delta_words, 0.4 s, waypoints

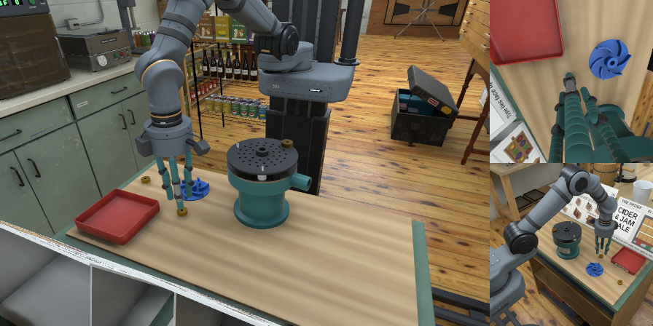R -169 447 574, 0 100 0, -21 0 98, 37. Base. Camera 1334, -1 52 85, 100 2 0

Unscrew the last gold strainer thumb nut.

R right 30 up 113 away 5 cw 30 tipright 1 B500500500
